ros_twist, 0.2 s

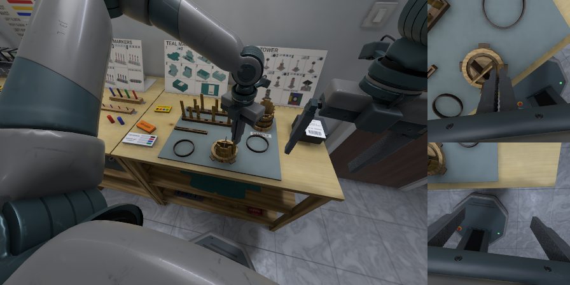R 399 -130 244, 0 0 -100, 0 -100 0, 128. L 488 85 121, 0 -1 -100, -40 -92 1, 4. Base. Camera 127 29 521, 60 24 -76, 37 -93 0

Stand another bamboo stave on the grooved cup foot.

right_twist: {linear: {x: 0.000, y: 0.000, z: 0.000}, angular: {x: 0.00, y: 0.00, z: 0.00}}
right_gripper: {position: 0.128}
left_twist: {linear: {x: -0.002, y: 0.017, z: -0.010}, angular: {x: 0.00, y: 0.00, z: 0.00}}
left_gripper: {position: 0.000}
cmd_vel: {linear: {x: 0.000, y: 0.000}, angular: {z: 0.00}}
